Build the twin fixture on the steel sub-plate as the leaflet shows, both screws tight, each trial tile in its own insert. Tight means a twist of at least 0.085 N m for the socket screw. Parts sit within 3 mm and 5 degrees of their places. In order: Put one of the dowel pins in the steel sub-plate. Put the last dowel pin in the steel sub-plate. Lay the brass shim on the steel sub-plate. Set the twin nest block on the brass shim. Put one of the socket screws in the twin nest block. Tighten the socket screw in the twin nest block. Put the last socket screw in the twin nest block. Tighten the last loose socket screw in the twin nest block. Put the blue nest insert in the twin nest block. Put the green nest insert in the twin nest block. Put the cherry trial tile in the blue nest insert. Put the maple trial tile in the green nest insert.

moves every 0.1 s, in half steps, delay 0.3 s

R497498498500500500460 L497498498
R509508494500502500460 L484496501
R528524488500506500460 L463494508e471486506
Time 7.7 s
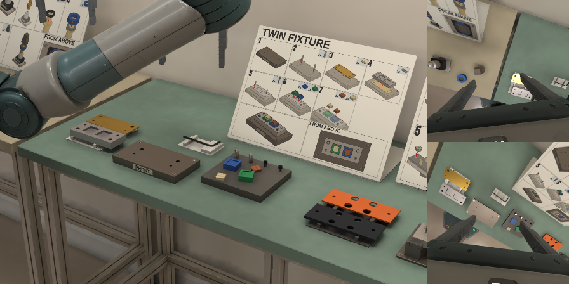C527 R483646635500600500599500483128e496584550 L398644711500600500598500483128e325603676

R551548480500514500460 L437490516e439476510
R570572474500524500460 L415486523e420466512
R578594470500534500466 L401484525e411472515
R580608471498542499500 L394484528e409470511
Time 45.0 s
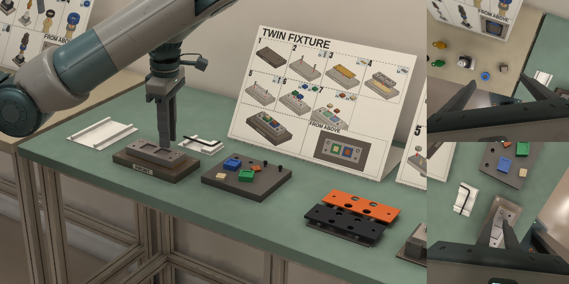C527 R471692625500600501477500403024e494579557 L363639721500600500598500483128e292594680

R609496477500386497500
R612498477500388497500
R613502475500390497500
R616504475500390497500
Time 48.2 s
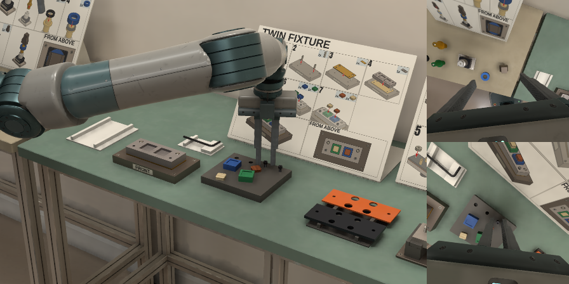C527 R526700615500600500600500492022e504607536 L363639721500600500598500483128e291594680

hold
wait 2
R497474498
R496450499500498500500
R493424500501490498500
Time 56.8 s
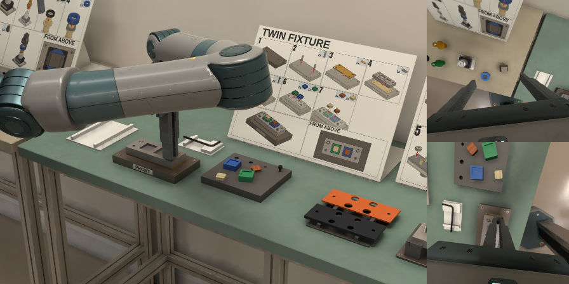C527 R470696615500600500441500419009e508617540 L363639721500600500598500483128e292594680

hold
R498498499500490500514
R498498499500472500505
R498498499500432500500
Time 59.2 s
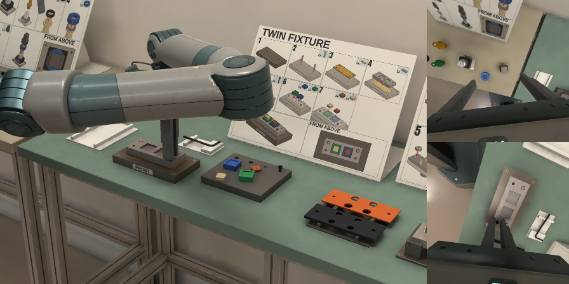C527 R471696616500600500527500596014e508622540 L363639721500600500598500483128e292594680

R498498499500348500500
R498498499500348500500
R498496499500348500500
R500496497500350500500
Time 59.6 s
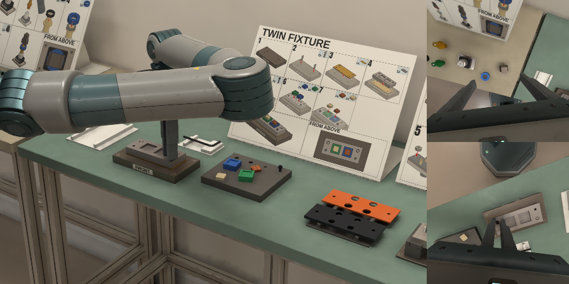C527 R470696616500600500445500583014e509623540 L363639721500600500598500483128e292594680

R498498496500386500500
R497498498500432500500
hold
hold
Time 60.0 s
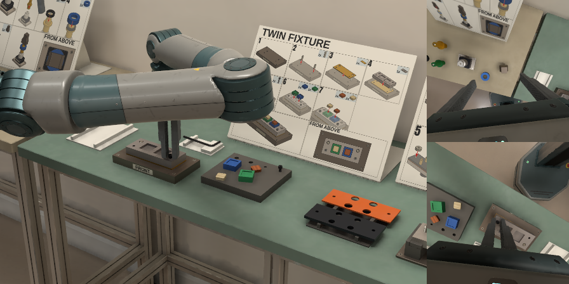C527 R471696616500600500401500515014e509623540 L363639721500600500598500483128e292594680

R498498499
hold
hold
R498498499500512500486
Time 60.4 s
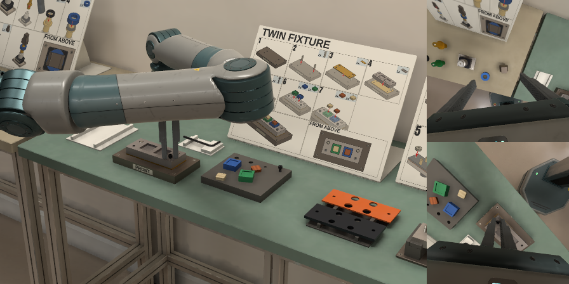C527 R470696616500600500400500494014e509623540 L363639721500600500598500483128e292594680

R498498499500530500500e503508500
R498498499500568500500
R498498499500606500500
R498498499500634500500
R498498499500646500500
R497498498500650500500
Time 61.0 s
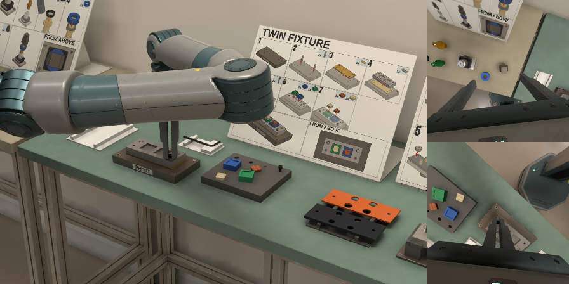C527 R470696616500600500400500509009e509624540 L363639721500600500598500483128e292594680

R497498498501652498500
R497498498501652498500e500504503
R497498498500652500500
R496498499500652500500
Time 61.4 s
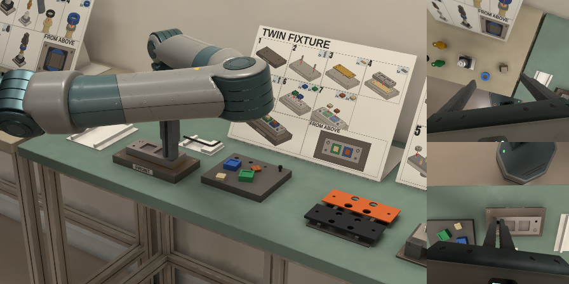C527 R471696615500600500435500576009e509622540 L363639721500600500598500483128e292594680

R497496500500652500500
R497496500500652500500
R497496500500652500500
R497496500500652500500
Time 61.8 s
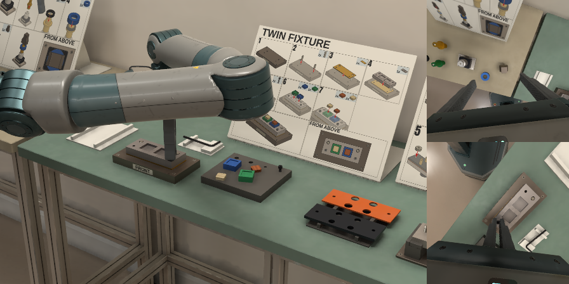C527 R471696615500600500515500599009e508622540 L363639721500600500598500483128e292594680

R497496500500652500500
R497496500500652500500
R497496500500652500500
R497496500501652498500e502502501
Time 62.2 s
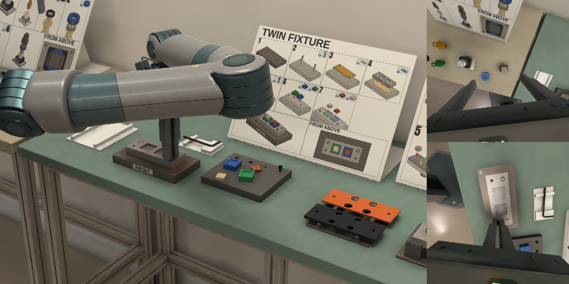C527 R471696615500600500584500554009e508621540 L363639721500600500598500483128e292594680

R499496502501652498500
R499496502501652498500
R499496502500652500500
R500496500501654498500
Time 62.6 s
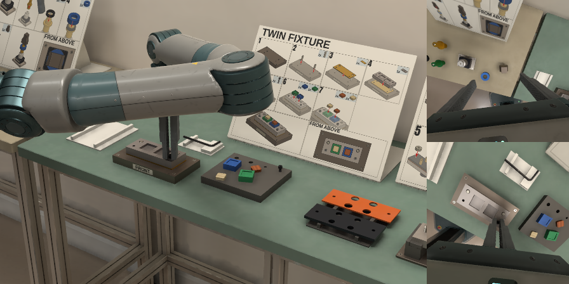C527 R470696615500600500596500472009e508620540 L363639721500600500598500483128e292594680

R500496500501654498500
R500496500501652498500e499500504
R500496500501652498500
R500496500501648498500
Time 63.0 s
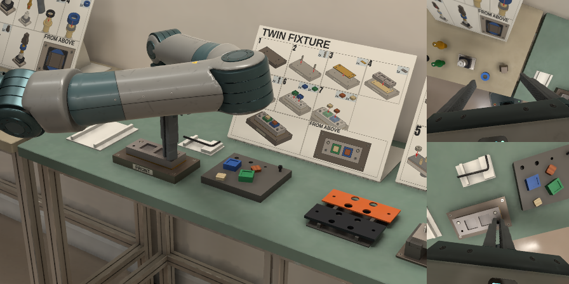C527 R470696615500600500542500409009e508619540 L363639721500600500598500483128e292594680

R500496500501614498500
R500496500500568500500
hold
hold
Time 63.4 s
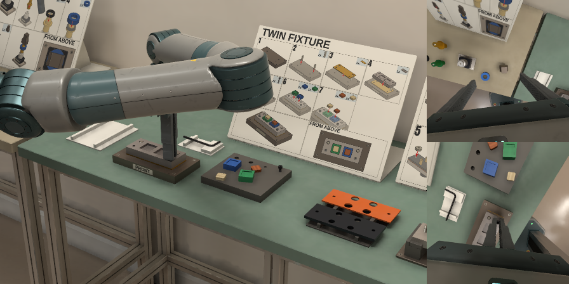C527 R470696615500600500460500409009e508618540 L363639721500600500598500483128e292594680

hold
hold
R498496499501488498514
R498496499501470498505
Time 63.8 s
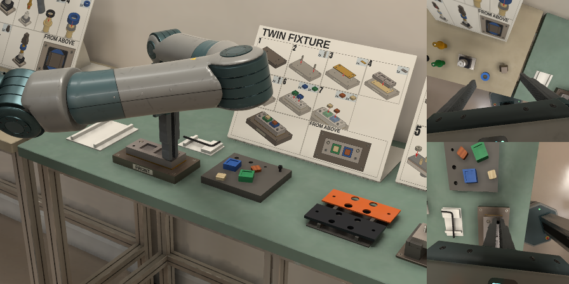C527 R470696615500600500435499424009e508617540 L363639721500600500598500483128e292594680

R498496499501430498500
R500498497500392500500
R500498497500366500500
R500498497500354500500
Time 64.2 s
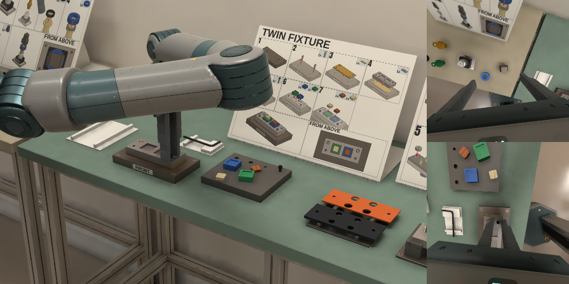C527 R470696616500600500438500421017e508617540 L363639721500600500598500483128e292594680

R498498499500350500500e505518503
R498498499500348500500
R498498499500348500500
R498498496500348500500
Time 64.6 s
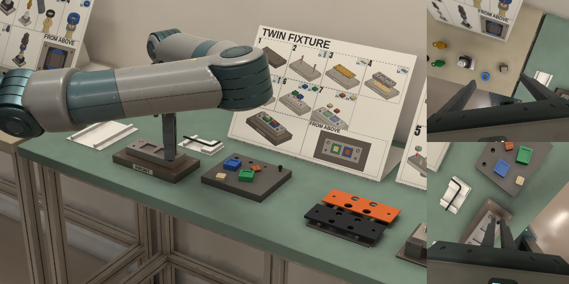C527 R471696616500600500499500400014e508617540 L363639721500600500598500483128e292594680

R497498498500348500500
R497498498500348500500
R498498499500348500500e504516505
R500498497500348500500
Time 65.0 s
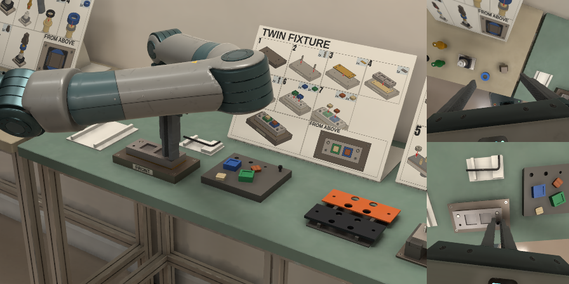C527 R471696616500600500575500434014e508619540 L363639721500600500598500483128e292594680

R500498497500348500500
R500496497500348500500
R498496499500348500500
R498498499500348500500
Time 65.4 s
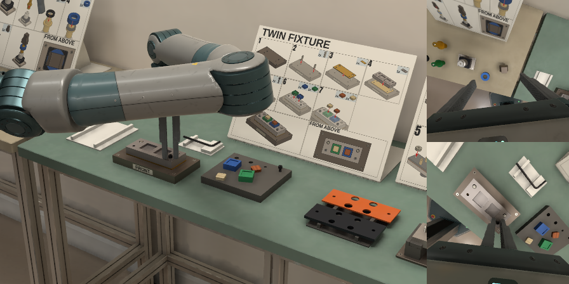C527 R471696616500600500599500513014e508620540 L363639721500600500598500483128e292594680

R498498499502348501500e503514500
R498498499502348501500
R498498499502348501500
R498498499500348500500
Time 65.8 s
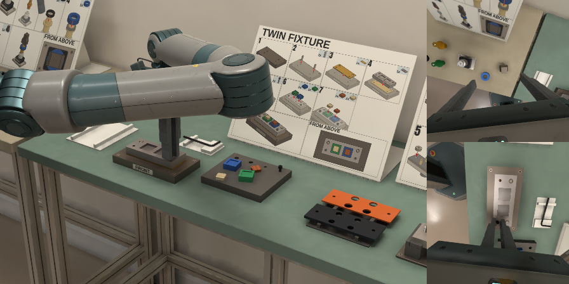C527 R471696615500600499556501583014e508621540 L363639721500600500598500483128e292594680

R498498499501348498500
R498498499501348498500
R500498497502348501500
R498498496500348500500
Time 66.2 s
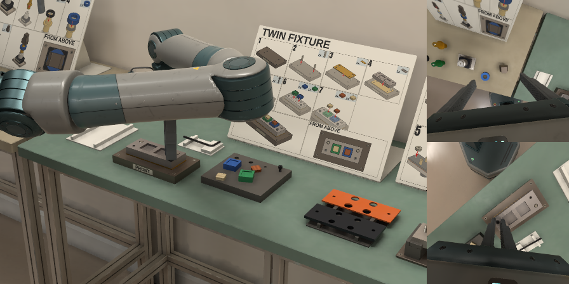C527 R471696615499600500474500597014e509623540 L363639721500600500598500483128e292594680

R500496497500350500500
R498498499500386500500
R498498499500432500500
hold
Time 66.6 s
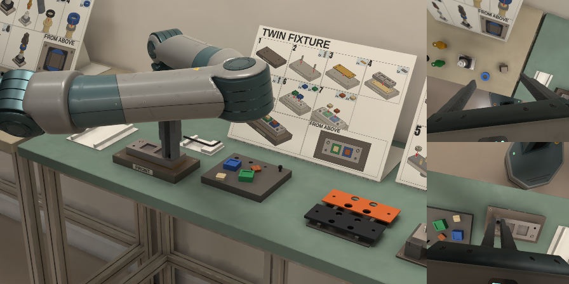C527 R471696615500600500410500544014e509623540 L363639721500600500598500483128e292594680

hold
hold
hold
R497498498500512500486
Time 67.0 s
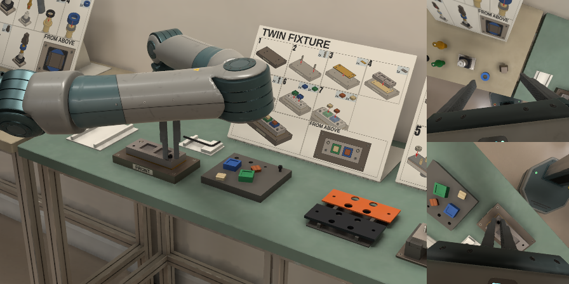C527 R471696616500600500400500496014e509623540 L363639721500600500598500483128e292594680

R498498499500528500500
R498498499500568500500
R501498498500606500500
R501498498500634500500e499504504
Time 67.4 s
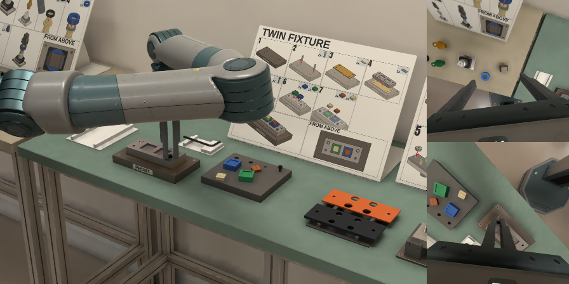C527 R470696615500600500400500498009e509623540 L363639721500600500598500483128e292594680

R501496498501648498500
R501496498500652497500
R500496500500654497500
R500496500498654499500
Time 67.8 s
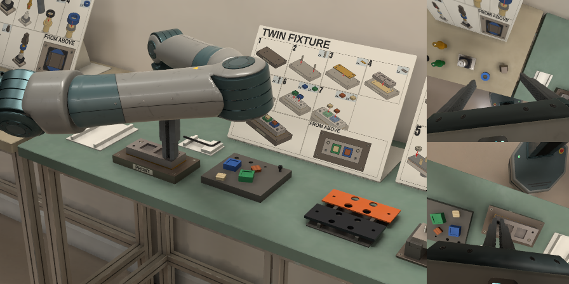C527 R470696615499600500414499551008e508622540 L363639721500600500598500483128e292594680

R500496500498654499500
R500496500500654497500
R500496500500654497500
R500496500500654497500
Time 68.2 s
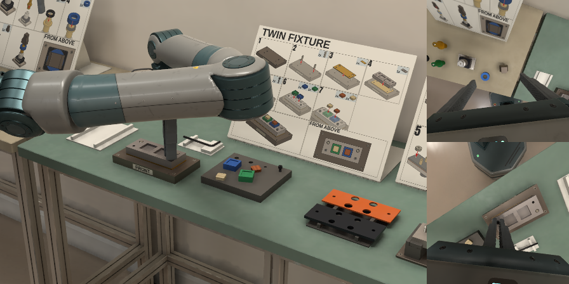C527 R471696615499600500482500598008e508622540 L363639721500600500598500483128e292594680

R500496500501652498500e500504503
R500496500501652498500
R500496500501654498500
R500496500501654498500
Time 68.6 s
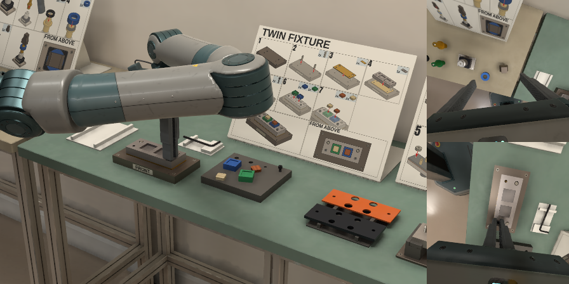C527 R470696615500600500563501578008e508621540 L363639721500600500598500483128e292594680

R500496500501654498500
R500496500500654500500
R500496500500654500500
R500496500498654499500
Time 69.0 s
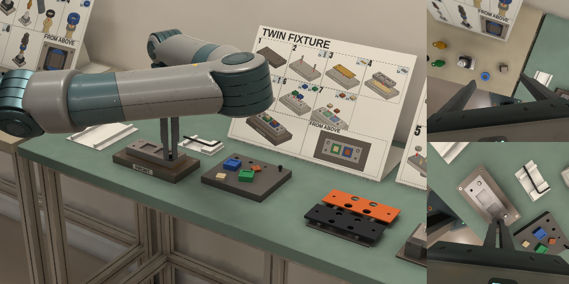C527 R470696615500600500600500504008e508620539 L363639721500600500598500483128e292594680

R500496500498652499500e503504507
R500496500500652497500
R500496500501654498500
R501496498501654498500
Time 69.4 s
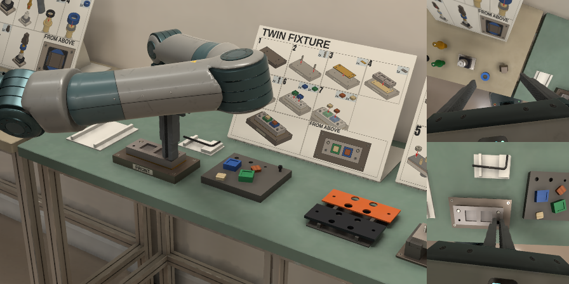C527 R470696615499600500569500427008e508619540 L363639721500600500598500483128e292594680

R501496498501654498500e499498502
R501496498500650497500
R501496498500616497500
hold
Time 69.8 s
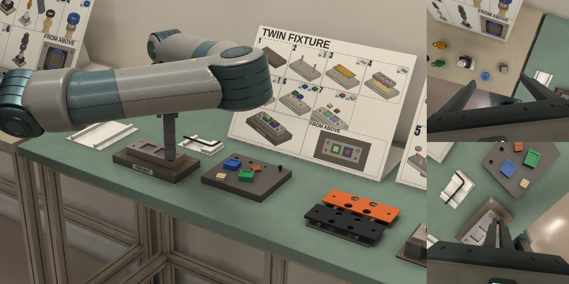C527 R470696615499600500491500400008e508618540 L363639721500600500598500483128e292594680

R501496498501530498500
hold
hold
hold
